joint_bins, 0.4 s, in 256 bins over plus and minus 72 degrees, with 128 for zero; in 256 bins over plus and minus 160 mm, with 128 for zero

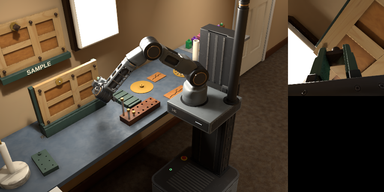R joints 29 45 90 -84 83 -93, 416 -410 1056, -47 -87 -17, 64 -21 -74, 27. Torso joints 542. Base. Camera 1268 874 1964, -57 -61 -56, -71 70 -5

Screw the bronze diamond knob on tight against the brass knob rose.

121 133 114 113 123 104 0 128 128 128 128
